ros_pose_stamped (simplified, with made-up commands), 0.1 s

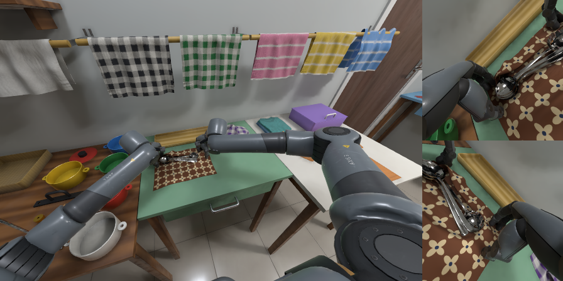R 642 -143 799, -6 1 -100, 97 23 -6, 50, tips 16 16 124, 27 82 124, 6 82 124, -13 40 67. L 658 81 798, -4 1 -100, -98 21 4, 49, tips 17 -16 124, 27 -83 124, 6 -80 124, -13 -40 67. Base. Head -17 40. Camera 128 -25 1320, 73 -23 -64, -30 -95 0
right_pose: {position: {x: 0.6421, y: -0.1427, z: 0.7992}, orientation: {x: -0.621, y: -0.783, z: 0.016, w: 0.025}}
right_gripper: {position: 0.0498}
right_thumb: {thumb_x: 0.0164, thumb_y: 0.0158, thumb_z: 0.1238}
right_index: {index_x: 0.0268, index_y: 0.0822, index_z: 0.1244}
right_middle: {middle_x: 0.0056, middle_y: 0.0822, middle_z: 0.1240}
right_ring: {ring_x: -0.0131, ring_y: 0.0404, ring_z: 0.0668}
left_pose: {position: {x: 0.6576, y: 0.0808, z: 0.7982}, orientation: {x: 0.628, y: -0.778, z: -0.015, w: 0.013}}
left_gripper: {position: 0.0487}
left_thumb: {thumb_x: 0.0165, thumb_y: -0.0163, thumb_z: 0.1236}
left_index: {index_x: 0.0268, index_y: -0.0826, index_z: 0.1244}
left_middle: {middle_x: 0.0056, middle_y: -0.0804, middle_z: 0.1240}
left_ring: {ring_x: -0.0131, ring_y: -0.0402, ring_z: 0.0668}
base: {forward: 0.0000, left: 0.0000, turn_left: 0.000}
head: {pan: -0.302, tilt: 0.699}

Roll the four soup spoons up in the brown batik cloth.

right_pose: {position: {x: 0.6440, y: -0.1427, z: 0.7940}, orientation: {x: -0.621, y: -0.783, z: 0.020, w: 0.029}}
right_gripper: {position: 0.0569}
right_thumb: {thumb_x: 0.0164, thumb_y: 0.0142, thumb_z: 0.1238}
right_index: {index_x: 0.0276, index_y: 0.0868, index_z: 0.1244}
right_middle: {middle_x: 0.0056, middle_y: 0.0866, middle_z: 0.1250}
right_ring: {ring_x: -0.0132, ring_y: 0.0407, ring_z: 0.0666}
left_pose: {position: {x: 0.6597, y: 0.0810, z: 0.7930}, orientation: {x: 0.629, y: -0.777, z: -0.019, w: 0.017}}
left_gripper: {position: 0.0566}
left_thumb: {thumb_x: 0.0166, thumb_y: -0.0134, thumb_z: 0.1236}
left_index: {index_x: 0.0274, index_y: -0.0856, index_z: 0.1244}
left_middle: {middle_x: 0.0056, middle_y: -0.0873, middle_z: 0.1251}
left_ring: {ring_x: -0.0132, ring_y: -0.0403, ring_z: 0.0663}
